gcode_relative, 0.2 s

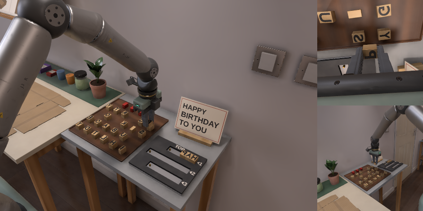R 604 -25 72, 3 0 -100, 100 -1 3, 25. Base. Camera 15 -483 645, 68 48 -56, 58 -81 2

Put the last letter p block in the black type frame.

G91 G1 X-8.8 Y-41.7 Z-0.5 A-0.2 B-0.6 C0.3 S0.0
